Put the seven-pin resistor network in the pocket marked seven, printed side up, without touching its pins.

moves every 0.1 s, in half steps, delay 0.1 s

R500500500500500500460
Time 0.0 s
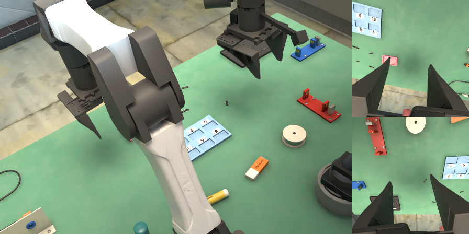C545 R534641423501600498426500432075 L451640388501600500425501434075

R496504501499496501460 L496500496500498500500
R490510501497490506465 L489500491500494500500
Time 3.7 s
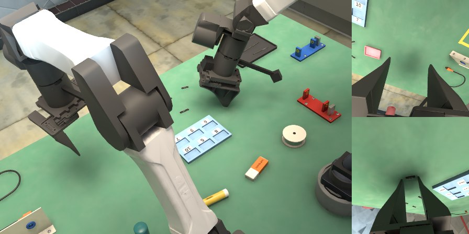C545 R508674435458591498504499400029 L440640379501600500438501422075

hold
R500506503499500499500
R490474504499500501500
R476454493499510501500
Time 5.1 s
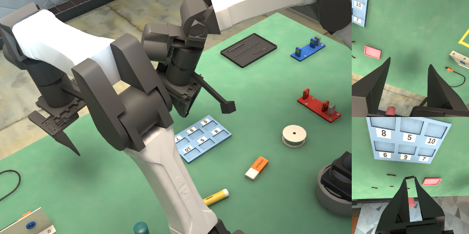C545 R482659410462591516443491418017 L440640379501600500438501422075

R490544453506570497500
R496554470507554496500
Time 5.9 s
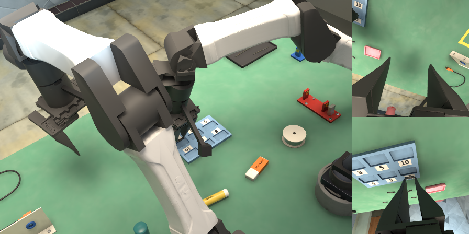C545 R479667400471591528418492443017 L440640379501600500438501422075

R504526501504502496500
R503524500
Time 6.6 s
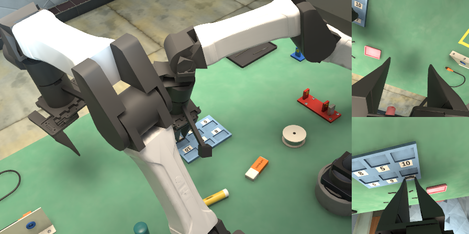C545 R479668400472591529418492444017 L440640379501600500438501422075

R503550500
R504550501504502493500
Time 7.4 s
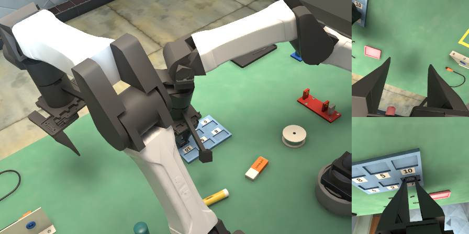C545 R480672400474592529418495444017 L440640379501600500438501422075

R501530501503502497504
hold
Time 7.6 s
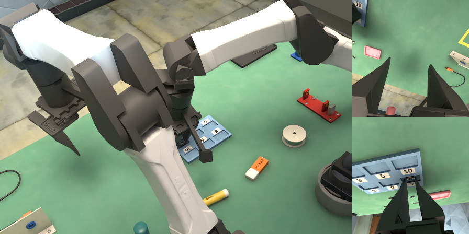C545 R480672400474592529418495444017 L440640379501600500438501422075

R500524500
R497496500501502504500
R494466497500502508500
R496444493500502506500
R499422487501502504540
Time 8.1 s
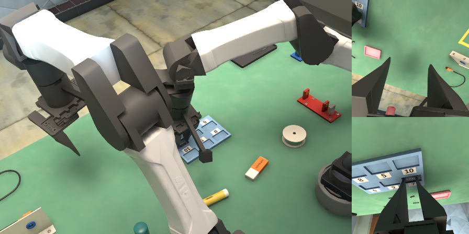C545 R480672401474592529418495444021 L440640379501600500438501422075

R492388477500502511540
R486376469499500516540
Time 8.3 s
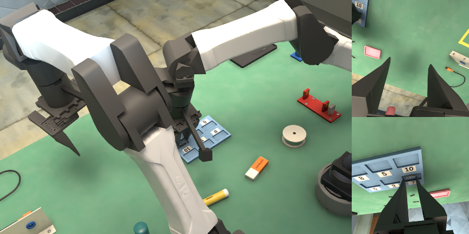C545 R480671401474592529417494444021 L440640379501600500438501422075

R504398473500500511524
R521430485500502503500
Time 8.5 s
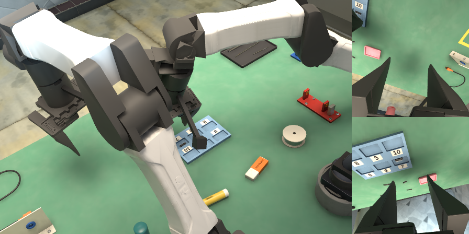C545 R476658399465590527418485444062 L440640379501600500438501422075

R534472497504502493500
R533498507
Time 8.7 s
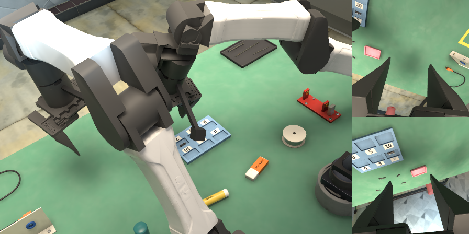C545 R474645395456586525421476444075 L440640379501600500438501422075

hold
hold
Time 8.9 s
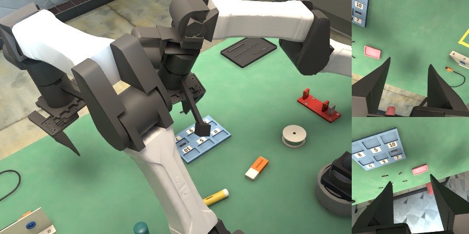C545 R476645396459588526420479444075 L440640379501600500438501422075

R506504503
hold
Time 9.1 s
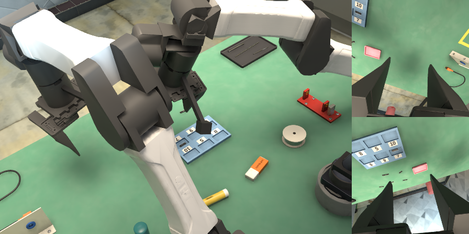C545 R477644396459588526420479444075 L440640379501600500438501422075

hold
hold
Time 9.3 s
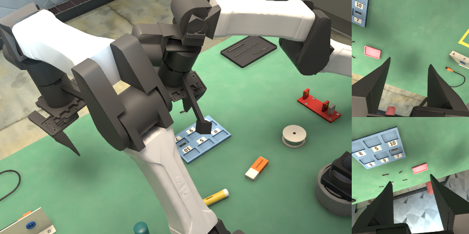C545 R477644396459588526420479444075 L440640379501600500438501422075

hold
hold
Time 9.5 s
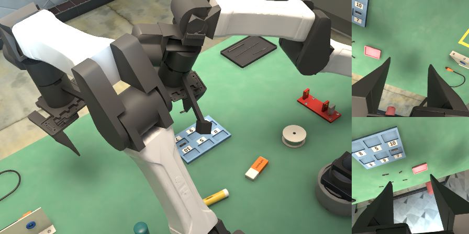C545 R477644396459588526420479444075 L440640379501600500438501422075

hold
hold
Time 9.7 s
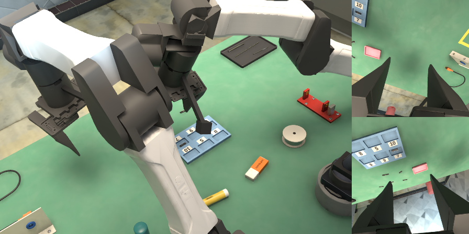C545 R477644396459588526420479444075 L440640379501600500438501422075

hold
hold
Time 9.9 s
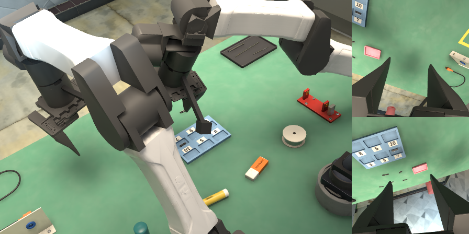C545 R477644396459588526420479444075 L440640379501600500438501422075

done
